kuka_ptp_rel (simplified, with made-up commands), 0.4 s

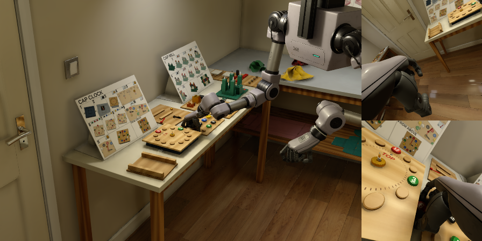R joints 1 2 84 -33 -73 78, 441 -377 3, 3 2 -100, 34 -94 -1, 13, tips 16 26 108, 22 63 109, 5 44 71, -11 40 63, -27 38 57. L joints -9 39 127 45 -73 -7, 420 330 173, 0 0 -100, -87 50 0, 28, tips 16 -17 109, 24 -76 110, 5 -43 74, -11 -40 65, -27 -38 59. Torso joints 619. Base. Camera 1546 1363 1037, -47 -78 -42, -86 51 0

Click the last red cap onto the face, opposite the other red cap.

R: GRIP(0.0)
R: SET_thumb({thumb_x 0.3, thumb_y 2.9, thumb_z -1.0})
R: SET_index({index_x 0.5, index_y -2.8, index_z -0.7})
R: SET_middle({middle_x 0.0, middle_y 0.1, middle_z -3.8})
R: SET_ring({ring_x -0.1, ring_y 1.3, ring_z -3.7})
R: SET_little({little_x -0.1, little_y 1.2, little_z -3.4})
L: GRIP(27.6)
